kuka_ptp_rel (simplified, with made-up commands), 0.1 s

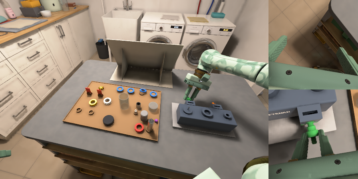R joints 68 73 -72 75 146 -109 -116, 419 -468 56, -21 44 -87, 57 78 26, 23. L joints 28 67 -26 122 80 -92 68, 476 363 80, 42 0 -91, 0 -100 0, 110. Torso joints 285. Base. Head -25 44. Camera 162 -35 524, 65 -30 -70, -42 -91 0

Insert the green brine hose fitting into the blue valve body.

R: PTP_REL {A1 -0.19, A2 0.40, A3 0.01, A4 0.96, A5 -0.12, A6 0.48, A7 0.24}
R: GRIP(16.7)
